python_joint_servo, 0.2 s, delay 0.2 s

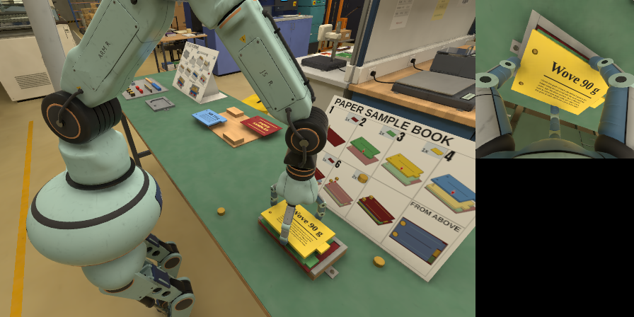R joints 42 36 104 8 37 35, 362 -332 59, 0 2 -100, 11 -99 -2, 116, tips 0 -65 147, 57 33 147, -58 33 147. Torso joints 307. Base. Camera 66 -624 527, 37 73 -58, 88 -47 -2
arm.servo_j([0.734, 0.625, 1.815, 0.132, 0.642, 0.618])
arm.gripper.move(0.116)
arm.move_thumb(0.000, -0.065, 0.147)
arm.move_index(0.057, 0.033, 0.147)
arm.move_middle(-0.058, 0.033, 0.147)
torso.move(0.307)
base.move(0.000, 0.000, 0.000)

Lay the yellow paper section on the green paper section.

arm.servo_j([0.733, 0.631, 1.817, 0.133, 0.634, 0.617])
arm.gripper.move(0.101)
arm.move_thumb(0.000, -0.061, 0.148)
arm.move_index(0.042, 0.030, 0.148)
arm.move_middle(-0.042, 0.028, 0.148)
